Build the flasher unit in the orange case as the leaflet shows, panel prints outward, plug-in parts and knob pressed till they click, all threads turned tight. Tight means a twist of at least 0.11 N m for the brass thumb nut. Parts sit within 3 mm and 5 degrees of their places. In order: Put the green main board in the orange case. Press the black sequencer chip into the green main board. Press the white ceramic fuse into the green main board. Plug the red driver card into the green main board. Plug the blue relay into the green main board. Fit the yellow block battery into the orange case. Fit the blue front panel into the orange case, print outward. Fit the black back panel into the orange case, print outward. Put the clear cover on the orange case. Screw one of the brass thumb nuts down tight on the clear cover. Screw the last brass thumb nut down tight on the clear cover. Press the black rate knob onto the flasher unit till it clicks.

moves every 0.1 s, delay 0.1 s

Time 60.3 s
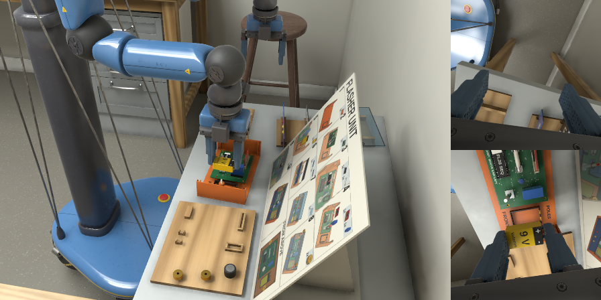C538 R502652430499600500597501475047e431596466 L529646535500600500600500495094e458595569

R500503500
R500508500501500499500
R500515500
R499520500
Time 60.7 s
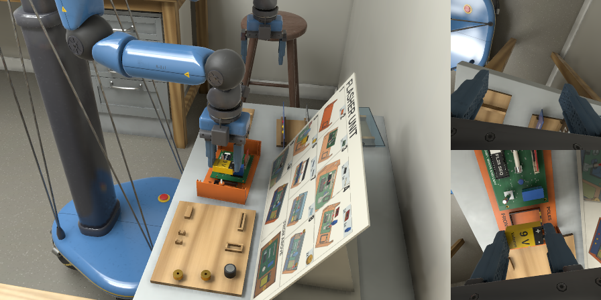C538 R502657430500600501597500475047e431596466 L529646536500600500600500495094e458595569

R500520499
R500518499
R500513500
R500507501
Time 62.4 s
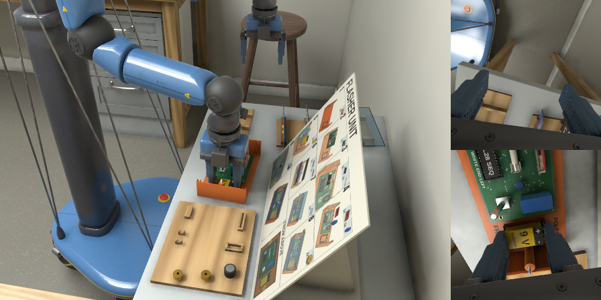C538 R502668430500600500597500475047e433595466 L529646536500600500600500495094e458595569

hold
hold
hold
R500505500
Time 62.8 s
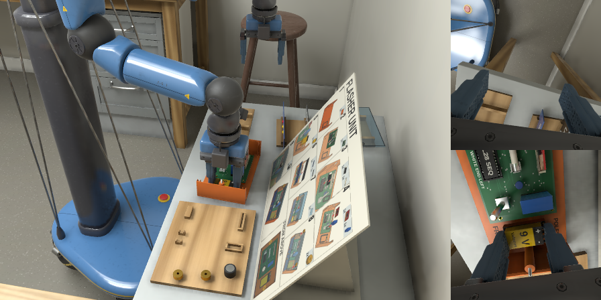C538 R502668430500600500597500475047e433595466 L529646536500600500600500495094e458595569

R499500500500500500510
hold
R500499500
hold
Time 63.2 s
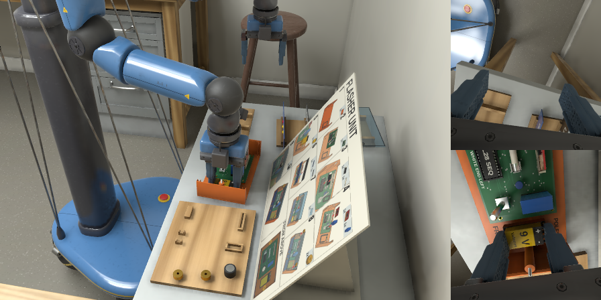C538 R502668430500600500597500475047e432596466 L529646535500600500600500495094e458595569

hold
hold
hold
hold
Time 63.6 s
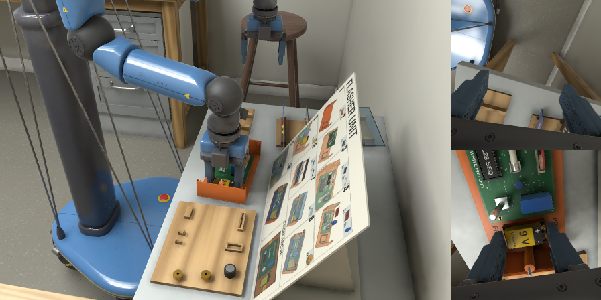C538 R502668430501600500597500475057e432596466 L529646535500600500600500495094e458595569

L499500501
R499498500 L496498504
R499493500 L493495509
R500485500 L490492513
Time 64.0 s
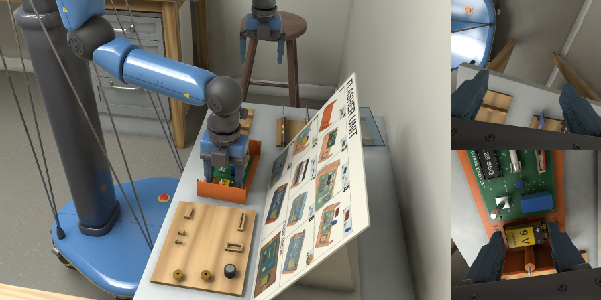C538 R502667430500600500597500475057e432596466 L528645537500600500600500495094e456595570

R501477502 L488491516
R504473508 L489492514
R509473516500499500463 L492494511
R516480528500498500500 L496497506
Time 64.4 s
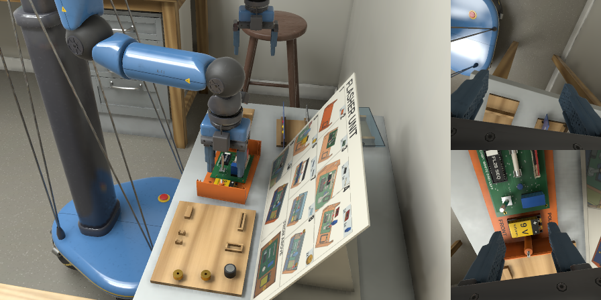C538 R505655435501600500597499476057e431596467 L523641544500600500600500495094e450596573

R522488538500497501500
R527494546500497501500
R530498552501497500500
R530500554501497500500
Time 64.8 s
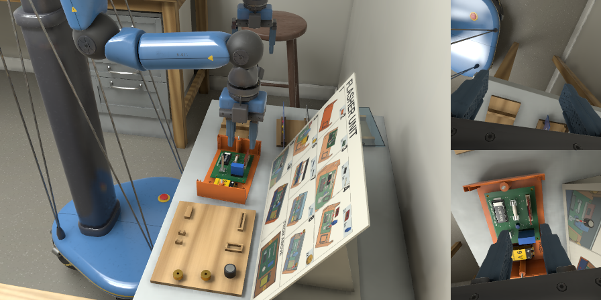C538 R517652456500600500598500481020e437595467 L523641544500600500600500495094e450596573

R531500554501496500500
R531500554501496499500
R531500554501497499500
R531500553500497500500
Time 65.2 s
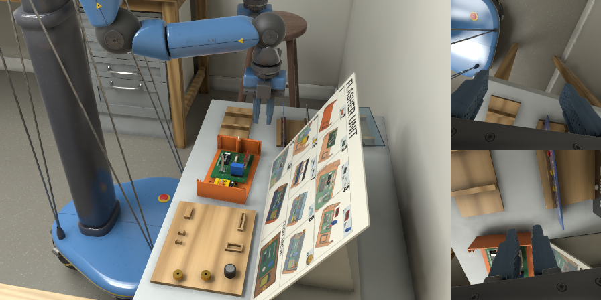C538 R529652477500600500599500486020e449593471 L523641544500600500600500495094e450596573

R530501552500497500500
R526502546501497500500
R521503536
R514503523501499499500
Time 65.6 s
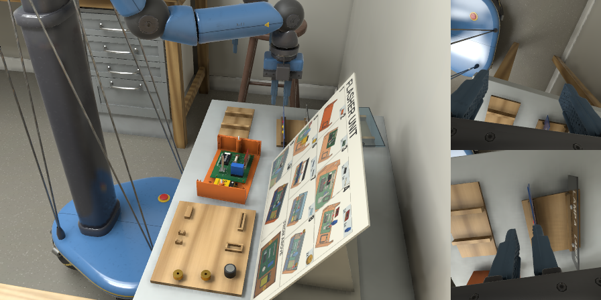C538 R540653497499600500599501489020e463587479 L523641544500600500600500495094e450596573

R508503513501499499500
hold
hold
R499500500
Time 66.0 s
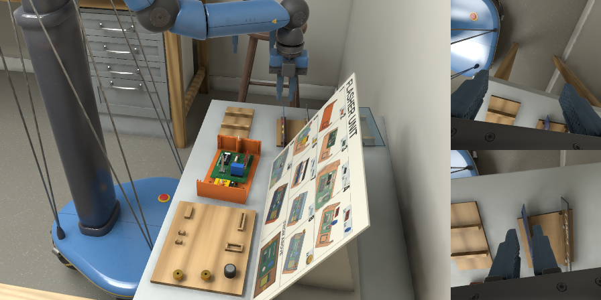C538 R543654500500600500600500490020e466586480 L523641544500600500600500495094e450596573

hold
hold
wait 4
R500503497
R500508494 L500500501
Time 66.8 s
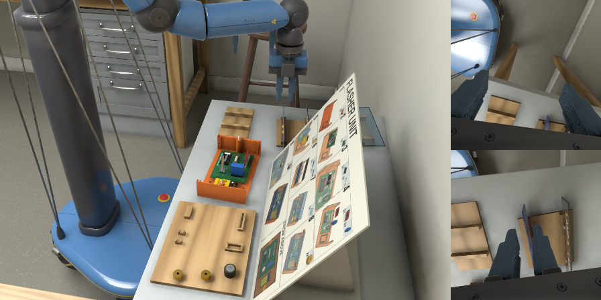C538 R543654500500600500600500490020e466586480 L523641544500600500600500495094e450596573

R500513492
R500516491
R500515493
R500513497
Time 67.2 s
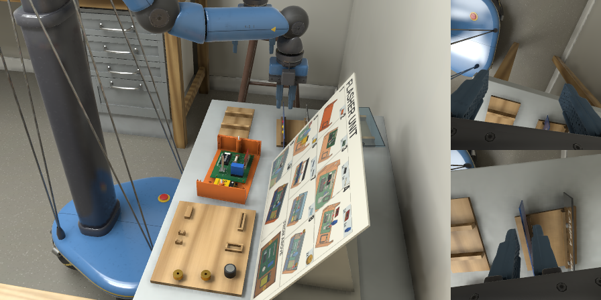C538 R542661496500600500600500490020e466586479 L523641544500600500600500495094e450596573

R500509499
R500505500499500500500
hold
hold
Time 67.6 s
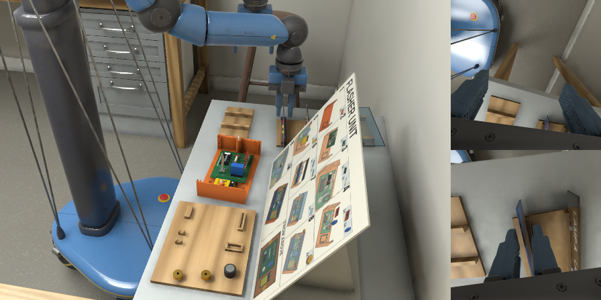C538 R543664496500600500600500490020e467585479 L523641544500600500600500495094e450596573

R500500500
hold
R500500500500500500494
hold
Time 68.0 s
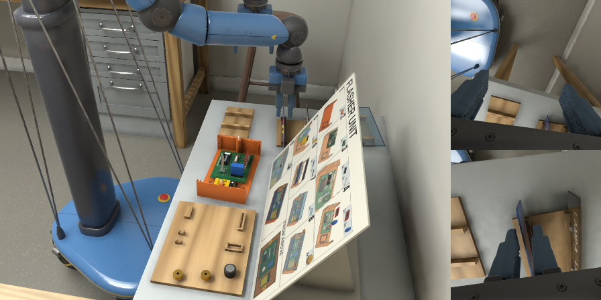C538 R543664496500600500600500490020e467585479 L523641544500600500600500495094e450596573

hold
hold
R500499500500500500495
hold
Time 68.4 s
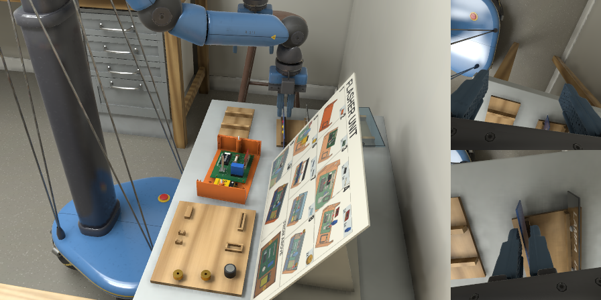C538 R543664496500600500600500490008e467585479 L523641544500600500600500495094e450596573

R500500500500500500497
hold
R500499500500500500497
R500497500
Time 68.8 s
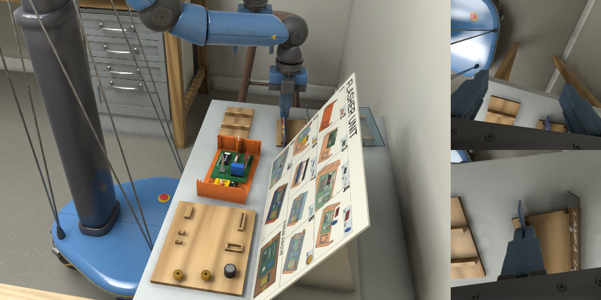C538 R543664496500600500600500490001e467585479 L523641544500600500600500495094e450596573

R500494500
R500486500
R499477500
R496470497
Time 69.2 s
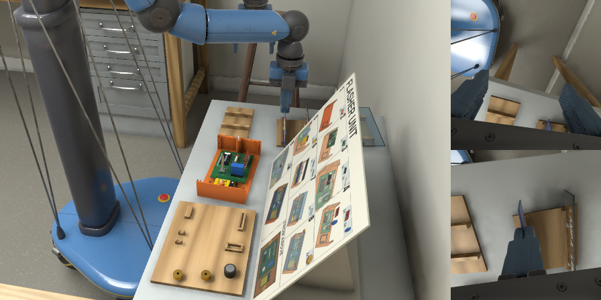C538 R542656496500600500600500490001e466586479 L523641544500600500600500495094e450596573

R491468493500501500500
R483473485500502500500
R473481477500503500500
R463490469500504501500
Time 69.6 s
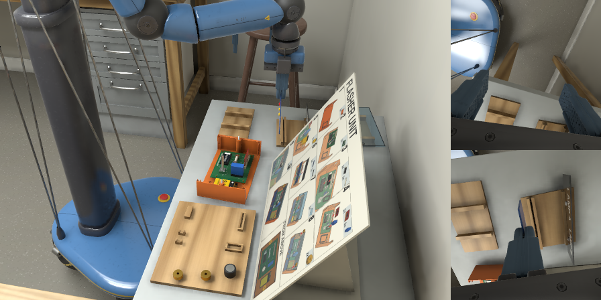C538 R533646488500600500599500487001e456590475 L523641544499600500600501495094e450596573

R456497463500504501500
R453500461500504500500
R453501461499505500500
R454502462499505501500
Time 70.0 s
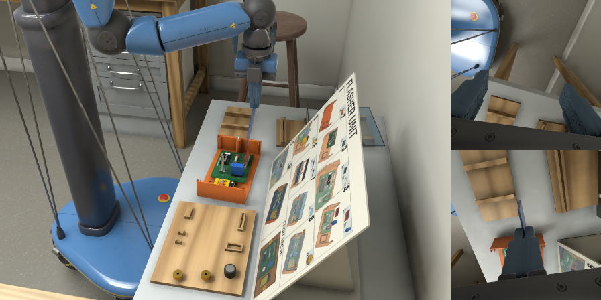C538 R516645473500600500598500481001e436595470 L523641544500600500600500495094e450596573

R456502463500504501500
R462504468500504501500
R470506475499503500500
R482506484499502500500
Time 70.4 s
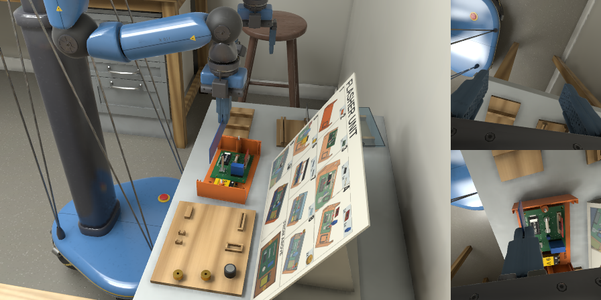C538 R498647459500600500597500475001e420596470 L523641544500600500600500495094e450596573

R491505492
R497503497
hold
hold
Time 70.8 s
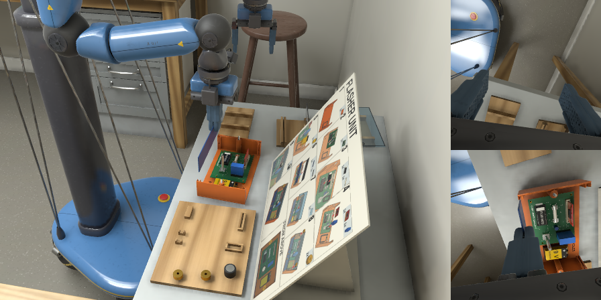C538 R497648457500600500597500475001e418596471 L523641544500600500600500495094e450596573

hold
R499503500
R499506500
R499508500
R499510500
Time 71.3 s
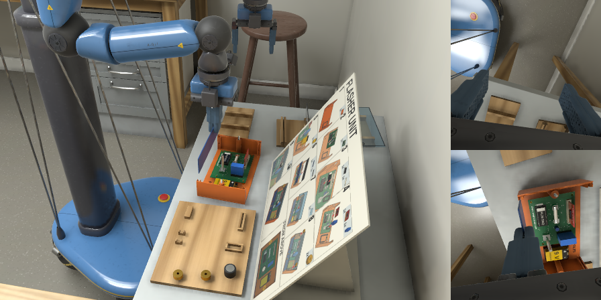C538 R496651457500600500597500475001e418596471 L523641544500600500600500495094e450596573

R499508500
R499504500
R500501500
hold
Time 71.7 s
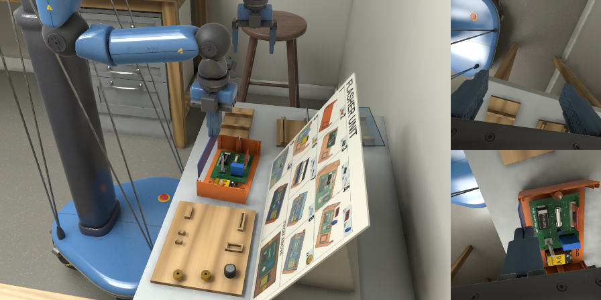C538 R496653457500600500597500475001e418596471 L523641544500600500600500495094e450596573

hold
R500500500
R501502500499501500500
R501504500
R500504499
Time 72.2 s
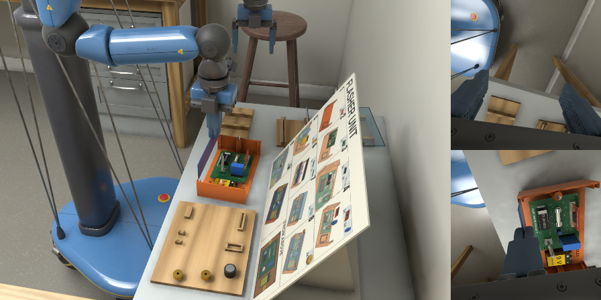C538 R497654457500600499597500474001e418596471 L523641544500600500600500495094e450596573

R500505499
R500505500
R500505500500500499500
R500505500
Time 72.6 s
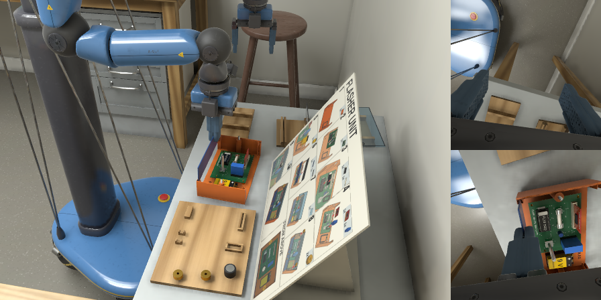C538 R496656457500600499597500474001e418596471 L523641544500600500600500495094e450596573

R500505500
R500505500
R500505500
R500505500
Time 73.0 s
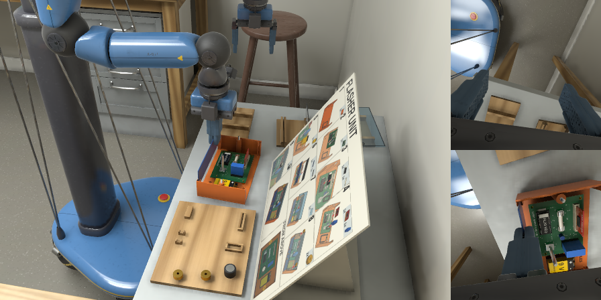C538 R496659457500600499597499474001e417596471 L523641544500600500600500495094e450596573

R500505500
R500505500
R500505500
R500504500
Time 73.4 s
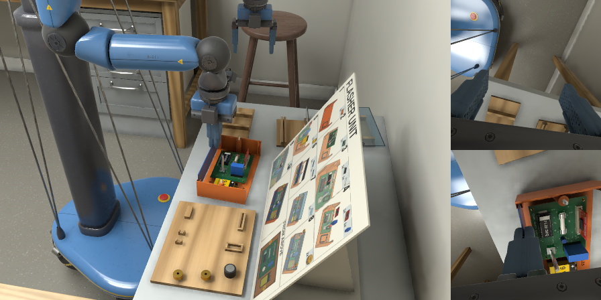C538 R496661457500600499597499474001e418596471 L523641544500600500600500495094e450596573

R500504500
R500505500
R500505500
R500504500
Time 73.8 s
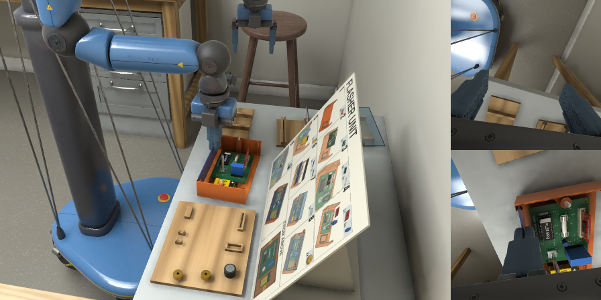C538 R496663457500600499597499474001e418596471 L523641544500600500600500495094e450596573

R500503500
R500502500
hold
hold
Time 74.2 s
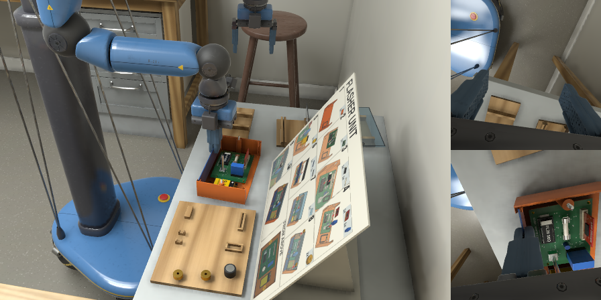C538 R496664457500600499597499474001e418596471 L523641544500600500600500495094e450596573

R500500500500500500512
hold
hold
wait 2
R500500500
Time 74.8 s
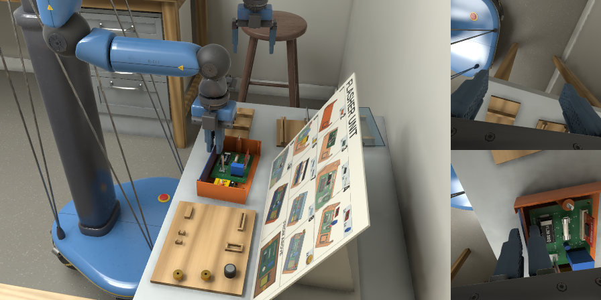C538 R497665457500600499597499474013e418596471 L523641544500600500600500495094e450596573

hold
R500497500
R500493500
R501486501
R505480503
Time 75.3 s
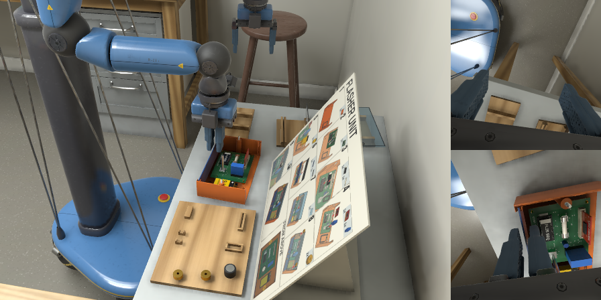C538 R497661457501600499597499474013e418596471 L523641544500600500600500495094e450596573

R514478509500499500500
R524480516500498500507
R536486524500497501500
R546493530500496501500
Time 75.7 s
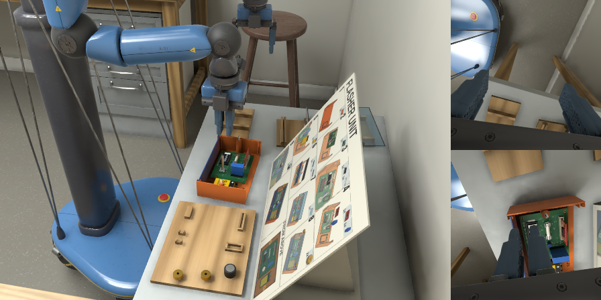C538 R510653466500600499597500478020e427596469 L523641544500600500600500495094e450596573

R551498533501496500500
R552500534501496500500
R553500535501496500500
R553499535500496500500
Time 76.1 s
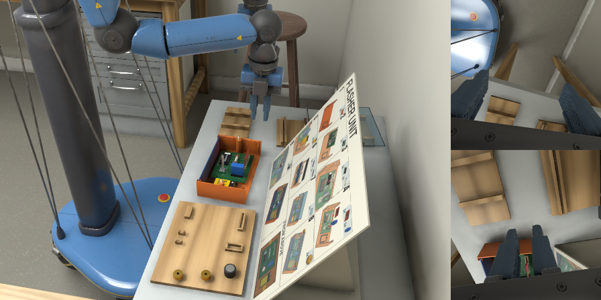C538 R530653479499600499599501483020e451592472 L523641544500600500600500495094e450596573

R552499535500496499500
R550500534501496499500
R544502529501497499500
R537503523501497499500
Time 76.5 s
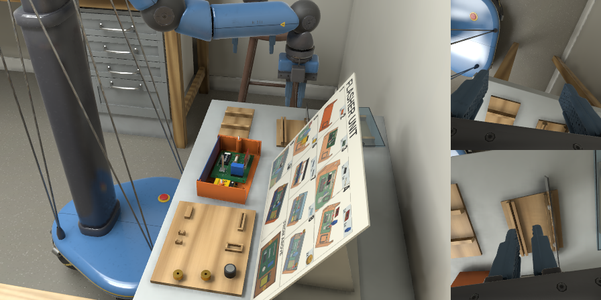C538 R552653494500600499599500489020e475581479 L523641544500600500600500495094e450596573

R524503515
R512502508
R504502503500500500500
hold
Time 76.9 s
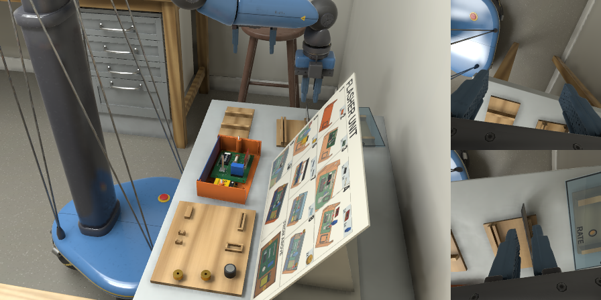C538 R559654498499600500600501490020e484573482 L523641544500600500600500495094e450596573

hold
R500500499
hold
R500503497
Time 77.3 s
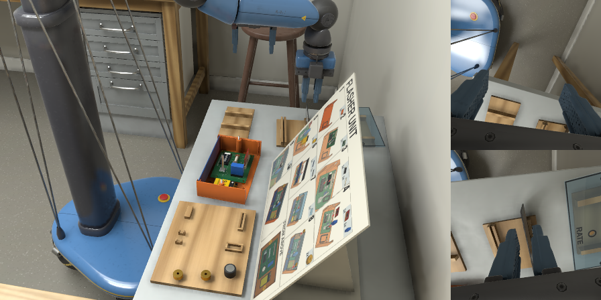C538 R559655498500600500600500490020e484573482 L523641544500600500600500495094e450596573

R499508495
R498513492
R498516491
R499515494
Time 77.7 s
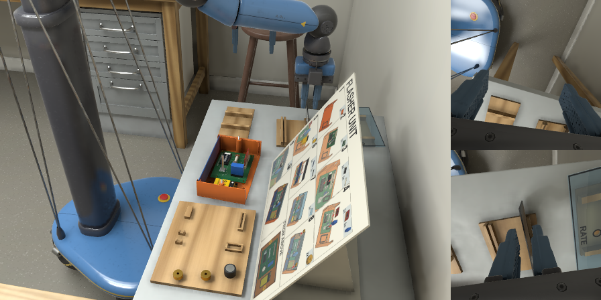C538 R558660495499600500600501490020e486572481 L523641544500600500600500495094e450596573

R500512497
R501509499
R500506500
hold
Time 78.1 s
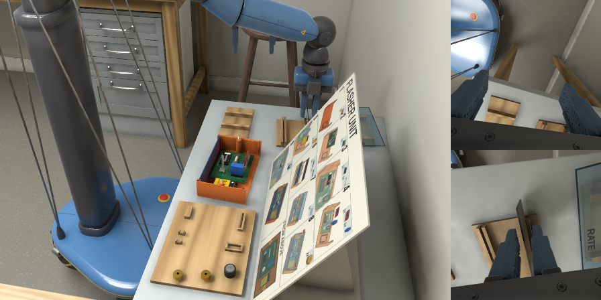C538 R559664494500600500600500490020e489569481 L523641544500600500600500495094e450596573

hold
hold
R499500500500500500494
R500500500
hold
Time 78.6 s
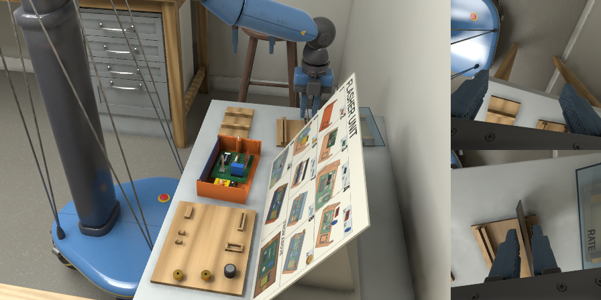C538 R558664494500600500600500490020e489569482 L523641544500600500600500495094e450596573

hold
R500499500500500500495
hold
R499500500500500500497
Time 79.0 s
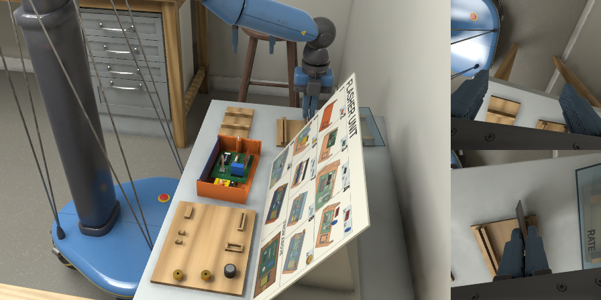C538 R559664494500600500600500490007e489569482 L523641544500600500600500495094e450596573

hold
R499500500500500500497
hold
R500499500
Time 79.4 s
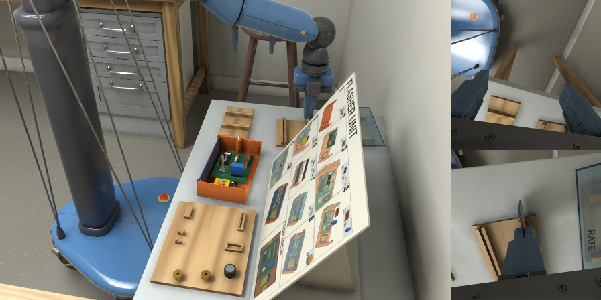C538 R559664494500600500600500490001e489569481 L523641544500600500600500495094e450596573

R500496500
R500490500
R500482500
R499474499500498500500
